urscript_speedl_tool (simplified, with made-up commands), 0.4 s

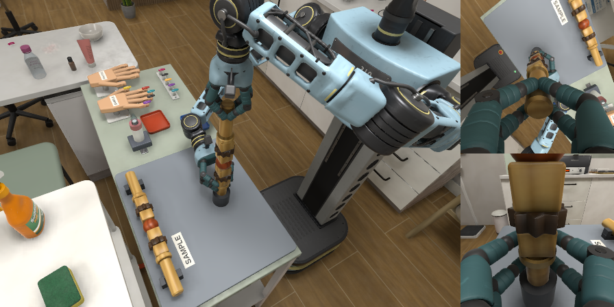R 26 716 464, 47 17 -86, -88 0 -48, 29, tips 19 -22 130, 19 23 131, -19 21 130, -19 -19 131. L 25 421 462, 0 100 0, -100 0 5, 0, tips 19 7 128, 19 -6 128, -19 -12 130, -19 15 130. Base. Camera 825, 5 78 63, 100 -7 0

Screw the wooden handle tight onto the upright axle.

right: speedl(in_tool([0.000, 0.000, 0.000, 0.00, 0.00, 0.00]), a=5)
right: rq_move(224)
right: set_thumb([0.000, 0.000, 0.000])
right: set_index([0.000, 0.000, 0.000])
right: set_middle([0.000, 0.000, 0.000])
right: set_ring([0.000, 0.000, -0.003])
left: speedl(in_tool([0.000, 0.000, 0.000, 0.02, 0.00, -1.11]), a=5)
left: rq_move(209)
left: set_thumb([-0.002, 0.038, 0.010])
left: set_index([0.000, -0.054, 0.017])
left: set_middle([0.000, -0.054, 0.018])
left: set_ring([0.000, 0.049, 0.017])
set_base([0.000, 0.000, 0.000])
